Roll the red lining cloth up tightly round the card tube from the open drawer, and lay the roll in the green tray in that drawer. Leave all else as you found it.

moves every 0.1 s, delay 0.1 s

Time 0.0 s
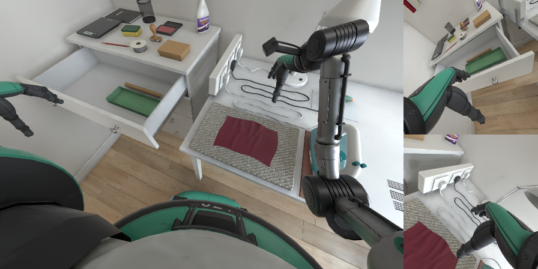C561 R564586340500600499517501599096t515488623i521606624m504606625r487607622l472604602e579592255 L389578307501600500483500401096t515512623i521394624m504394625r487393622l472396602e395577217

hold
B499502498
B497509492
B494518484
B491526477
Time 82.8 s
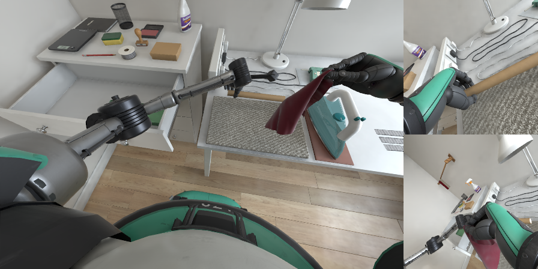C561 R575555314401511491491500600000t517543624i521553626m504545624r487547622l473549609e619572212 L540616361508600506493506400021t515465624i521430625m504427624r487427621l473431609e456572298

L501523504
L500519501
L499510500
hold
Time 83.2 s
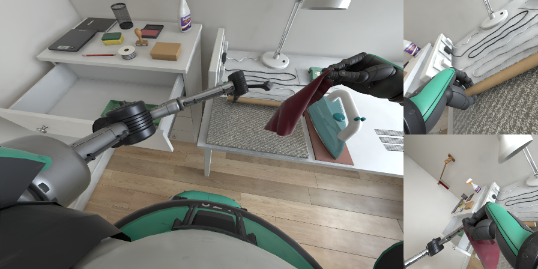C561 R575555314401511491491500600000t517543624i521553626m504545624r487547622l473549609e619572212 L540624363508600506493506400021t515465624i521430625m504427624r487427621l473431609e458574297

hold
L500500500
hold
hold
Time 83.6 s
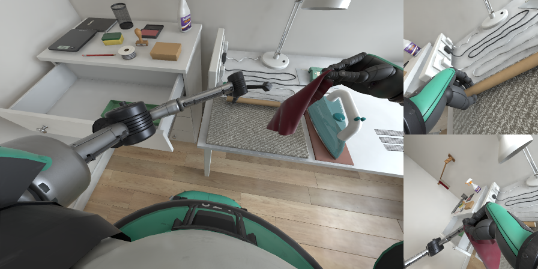C561 R575555314401511491491500600000t517543624i521553626m504545624r487547622l473549609e619572212 L540624363508600506493507400021t515465624i521430625m504427624r487427621l473431609e458574297

hold
hold
hold
hold
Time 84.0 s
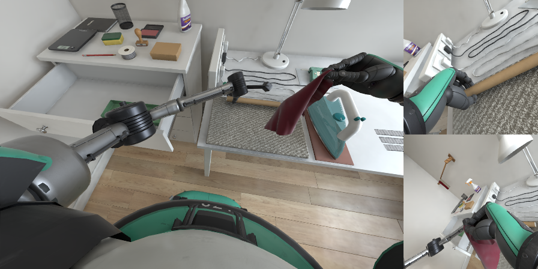C561 R575555314401511491491500600000t517543624i521553626m504545624r487547622l473549609e619572212 L540624363508600506493507400021t515465624i521430625m504427624r487427621l473431609e458574297

hold
hold
hold
hold
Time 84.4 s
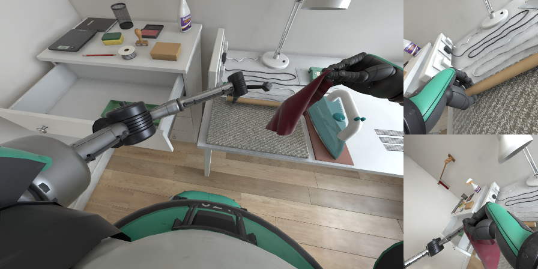C561 R575555314401511491491500600000t517543624i521553626m504545624r487547622l473549609e619572212 L540624363508599506493507400021t515465624i521430625m504427624r487427621l473431609e458574297

L500504500
L500508500
L500508499
L500506500
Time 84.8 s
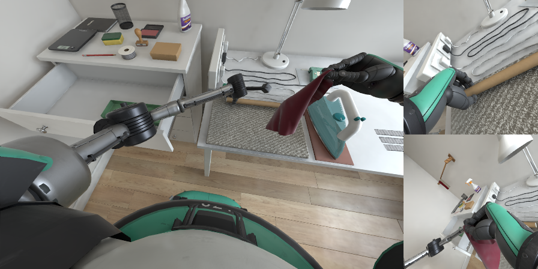C561 R575555314401511491491500600000t517543624i521553626m504545624r487547622l473549609e619572212 L540627363508599506493507400021t515465624i521430625m504427624r487427622l473431609e458575296

L500505500
L500503500
L500503499
hold
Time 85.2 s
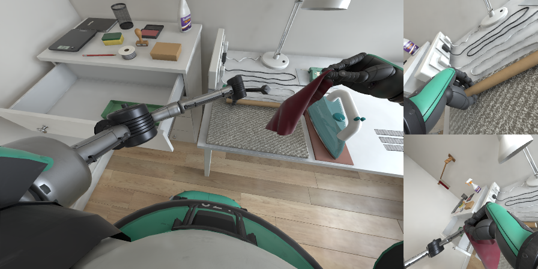C561 R575555314401511491491500600000t517543624i521553626m504545624r487547622l473549609e619572213 L540628363508599507493507400021t515465624i521430625m504427624r487427622l473431609e459575296

hold
Lt501493498i500506499m500501500
L499502500t500499500i500501500m500501500r500501500
L499501500t500501500i500499500m500499500r500499500l500499500
Lt500502500i500499500m500498500r500498500l500498500
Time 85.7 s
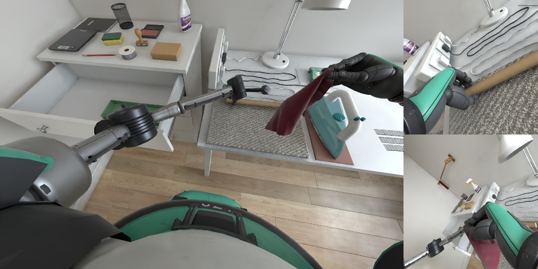C561 R575555314401511491491500600000t517543624i521553626m504545624r487547622l473549609e619572213 L540628363508599507493507400023t515466624i521429626m504427624r487427622l473431609e458575296

L500500499t500502500i500498500m500497500r500497500l500497500
L500498499t500503500i500498500m500497500r500497500l500496500
L500494500t500512500i500492500m500492501r500492500l500492500
L500489500t500517500i500491500m500490501r500491500l500491500
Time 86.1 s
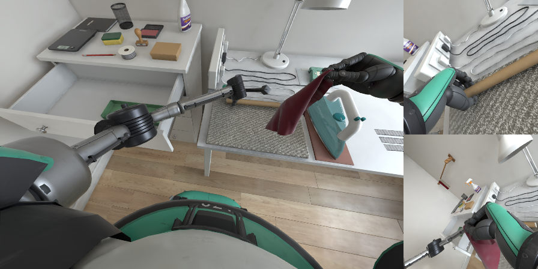C561 R575555314401511491491500600000t517543624i521553626m504545624r487547622l473549609e619572212 L540627363508599506493507400029t515469624i521427626m504424624r487423622l473427609e458575296

L500483500i500494500m500493501r500494500l500493500e496493505
L500479500i500499500m500498500r500499500e495492506
L499477497500501498500m500502500r500503500e492494504
L499479492499503496500m500503500r500504500
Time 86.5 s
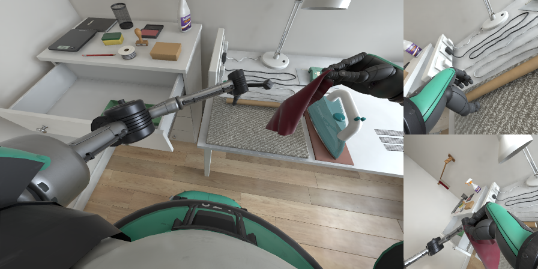C561 R575555314401511491491500600000t517543624i521553626m504545624r487547622l473549609e619572212 L540620362508599506493507400052t515485624i521420626m504416625r487416622l473419609e456573298

L498482486498505493500t500501500i500501500m500504500
L497485480497506491500
L496485478497507489500
L496486476497507488500
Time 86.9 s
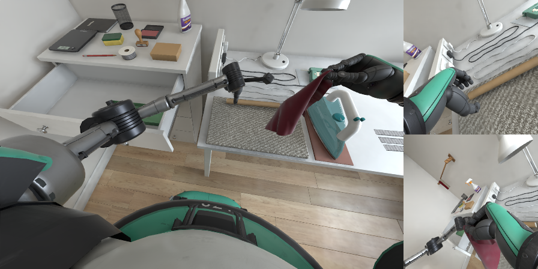C561 R575556314401511491491500600000t517543624i521553626m504545624r487547622l473549609e619572212 L540612356520598503486506401050t515485624i521421626m504420625r487420622l473419609e446575297

L496487477497507488500
L496489479497506488500
L497492481496504486500
L497493483495502485500e477507488
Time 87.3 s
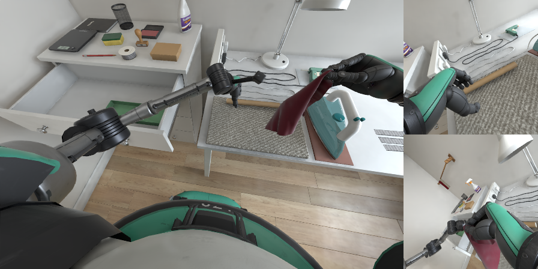C561 R575556314401511491491500600000t517543624i521553626m504545624r487547622l473549609e619572212 L539607346538593496478505403050t515486624i521421626m504420625r487420622l473419609e435579292

L497494484495501484500e478507487
L497495484495501484500e479508485
L497496484495501484500
L497496484495501484500
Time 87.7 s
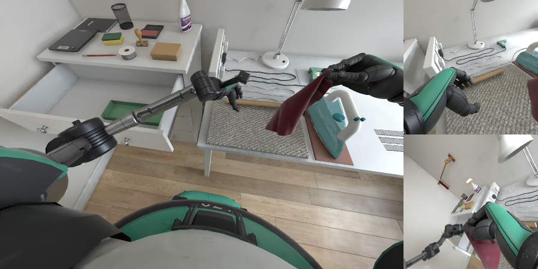C561 R575555314401511491491500600000t517543624i521553626m504545624r487547622l473549609e619572212 L538603338558581489477503403050t515486624i521421626m504420625r487420622l473419609e426582285

L497495484495501484500
L498496483494501484500
L498496484495501484500
L498496484495501484500
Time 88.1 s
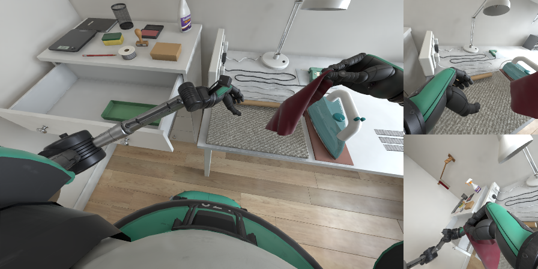C561 R575555314401511491491500600000t517543624i521553626m504545624r487547622l473549609e619572212 L538601331576563482476501403050t515486624i521421626m504420625r487420622l473419609e419585278

L498496484495501484500
L498496485495501485500
L499498491497500490500
hold
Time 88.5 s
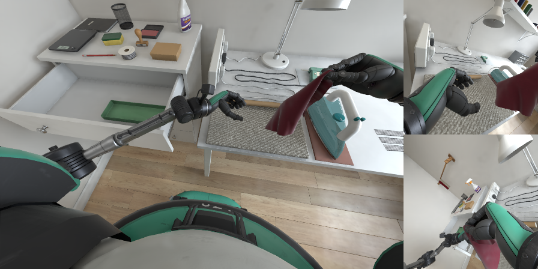C561 R575555314401511491491500600000t517543624i521553626m504545624r487547622l473549609e619572212 L537598325586545478475500403050t515486624i521421626m504420625r487420622l473419609e415587272

L500500499
hold
R500500500501500499500
R501501502503501494500
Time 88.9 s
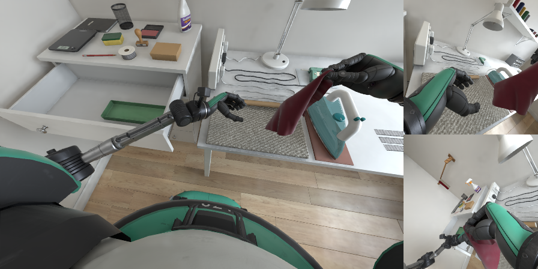C561 R575555314401511491491500600000t517543624i521553626m504545624r487547622l473549609e619572212 L537598324588542478476500403050t515486624i521421626m504420625r487420622l473419609e414587271

R502503505505501489500
R502503506507501486500
R502503507507502486500
R501504506507502486500 L500499500
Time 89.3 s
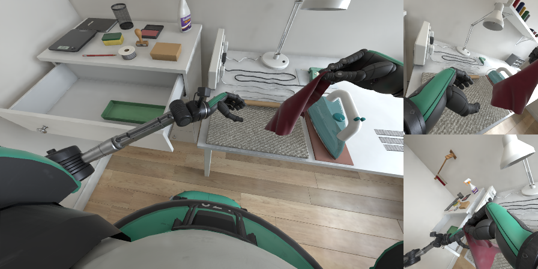C561 R576558317405530495493492599000t517543624i521553626m504545624r487547622l473549609e621569214 L537598324588542478476500403050t515486624i521421626m504420625r487420622l473419609e414587271

R501504506507501486500
R501503506506501486500
R501504506506502486500
R501504506507502486500
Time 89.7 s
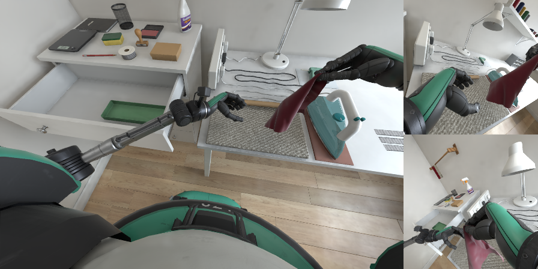C561 R577561320413550501492484598000t517543624i521553626m504545624r487547622l473549609e623566215 L537598324588542478476500403050t515486624i521421626m504420625r487420622l473419609e414587271

R501504505507501486500e506488500
R501504505507501486500
R500504506507502486500
R500504506507502486500
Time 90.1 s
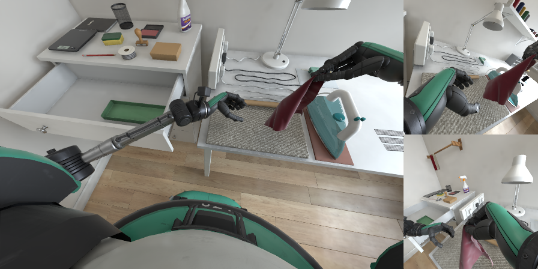C561 R578563323426566509490476597000t517543624i521553626m504545624r487547622l473549609e625561215 L537598324588542478476500403050t515486624i521421626m504420625r487420622l473419609e414587271

R500504505506501486500
R501504505506501486500
R501504506507502486500 L500500500
R500505506507502486500
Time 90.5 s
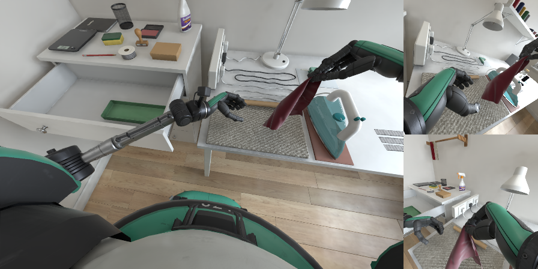C561 R579566325442579517486469594000t517543624i521553626m504545624r487547622l473549609e627557215 L537598324588542478476500403050t515486624i521421626m504420625r487420622l473419609e414587271

R500505505506501487500
R500502503504501492500
hold
R500500500500500499500
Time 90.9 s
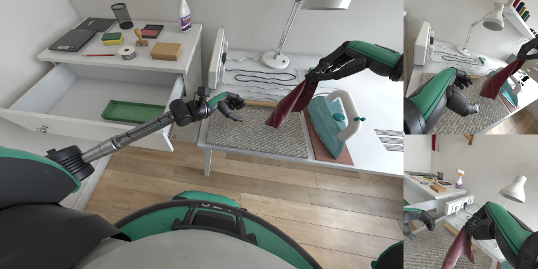C561 R579567327452585523483466592000t517543624i521553626m504545624r487547622l473549609e628555215 L537598324588542478476500403050t515486624i521421626m504420625r487420622l473419609e414587271

hold
hold
hold
hold
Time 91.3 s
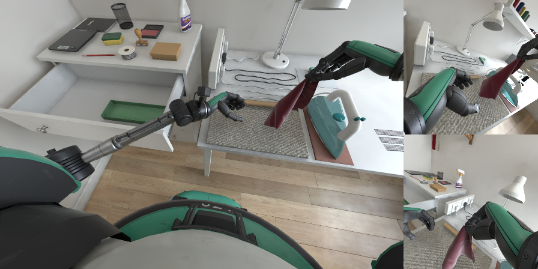C561 R579567327453585522482466592000t517543624i521553626m504545624r487547622l473549609e628554215 L537598324588542478476500403050t515486624i521421626m504420625r487420622l473419609e414587271

hold
hold
hold
hold
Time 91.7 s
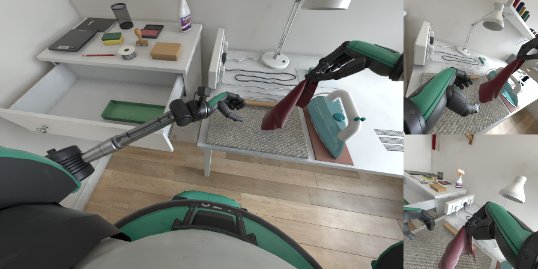C561 R579567327453585522483466592000t517543624i521553626m504545624r487547622l473549609e628554215 L537598324588542478476500403050t515486624i521421626m504420625r487420622l473419609e414587271

hold
hold
hold
hold
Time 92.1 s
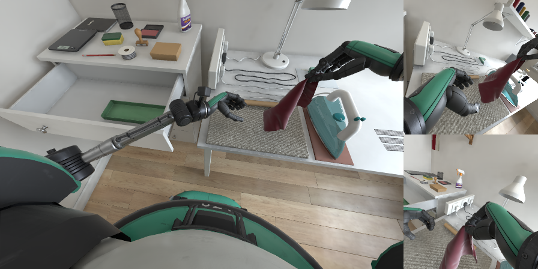C561 R579567327453585522483466592000t517543624i521553626m504545624r487547622l473549609e628554215 L537598324588542478476500403050t515486624i521421626m504420625r487420622l473419609e414587271

hold
hold
hold
hold
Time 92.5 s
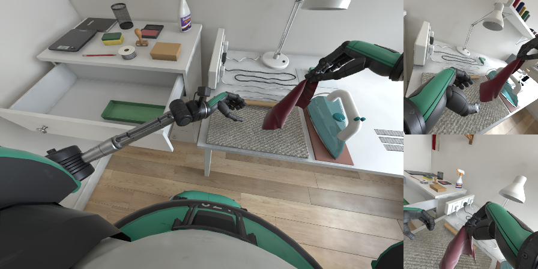C561 R579567327453585522483466592000t517543624i521553626m504545624r487547622l473549609e628554215 L537598324588542478476500403050t515486624i521421626m504420625r487420622l473419609e414587271

hold
hold
hold
hold
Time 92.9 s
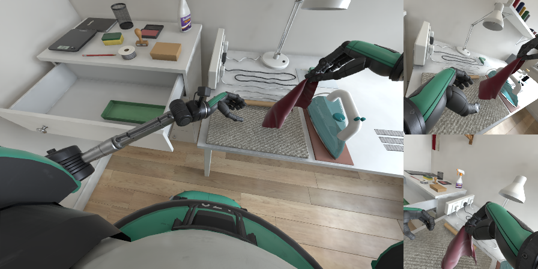C561 R579567327453585522483466592000t517543624i521553626m504545624r487547622l473549609e628554215 L537598324588542478476500403050t515486624i521421626m504420625r487420622l473419609e414587271

hold
hold
hold
hold
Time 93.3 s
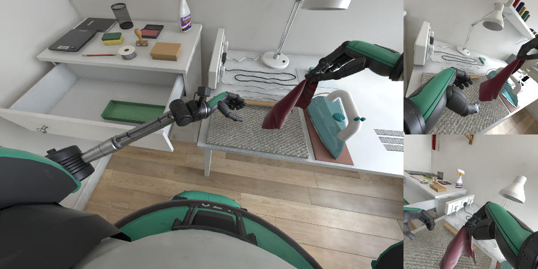C561 R579567327453585522483466592000t517543624i521553626m504545624r487547622l473549609e628554215 L537598324588542478476500403050t515486624i521421626m504420625r487420622l473419609e414587271

hold
hold
hold
hold
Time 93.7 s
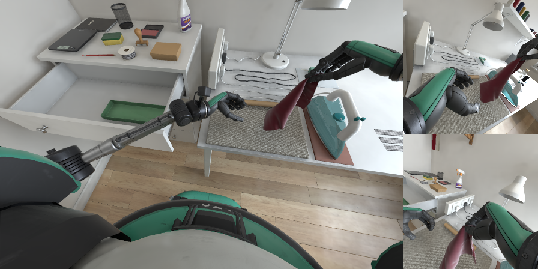C561 R579567327453585522483466592000t517543624i521553626m504545624r487547622l473549609e628554215 L537598324588542478476500403050t515486624i521421626m504420625r487420622l473419609e414587271

hold
hold
hold
hold
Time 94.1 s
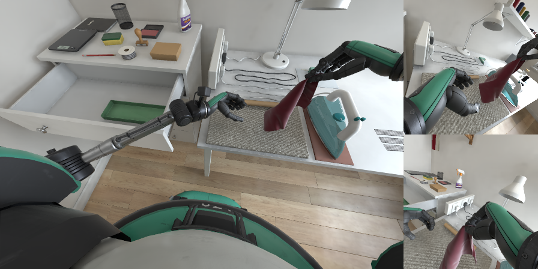C561 R579567327453585522483466592000t517543624i521553626m504545624r487547622l473549609e628554215 L537598324588542478476500403050t515486624i521421626m504420625r487420622l473419609e414587271

hold
hold
hold
hold
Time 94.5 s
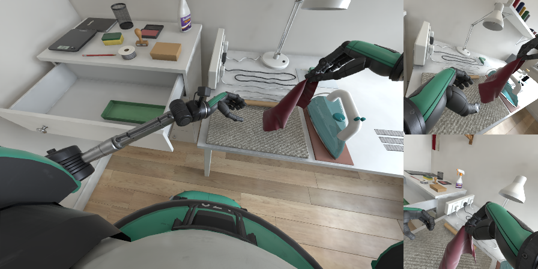C561 R579567327453585522483466592000t517543624i521553626m504545624r487547622l473549609e628554215 L537598324588542478476500403050t515486624i521421626m504420625r487420622l473419609e414587271

hold
hold
hold
hold
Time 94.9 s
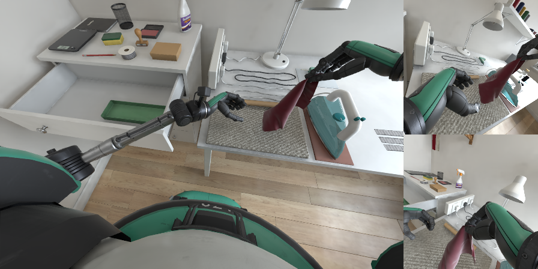C561 R579567327453585522483466592000t517543624i521553626m504545624r487547622l473549609e628554215 L537598324588542478476500403050t515486624i521421626m504420625r487420622l473419609e414587271

hold
hold
hold
hold
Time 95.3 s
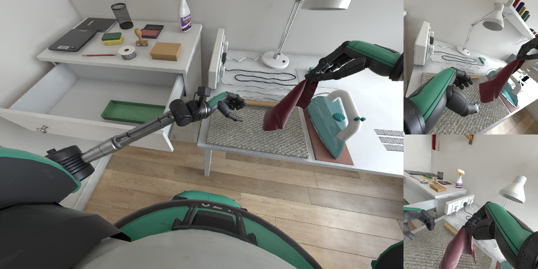C561 R579567327453585522483466592000t517543624i521553626m504545624r487547622l473549609e628554215 L537598324588542478476500403050t515486624i521421626m504420625r487420622l473419609e414587271

hold
hold
hold
hold
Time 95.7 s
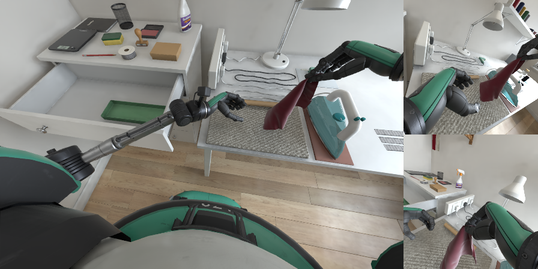C561 R579567327453585522483466592000t517543624i521553626m504545624r487547622l473549609e628554215 L537598324588542478476500403050t515486624i521421626m504420625r487420622l473419609e414587271

hold
hold
hold
hold
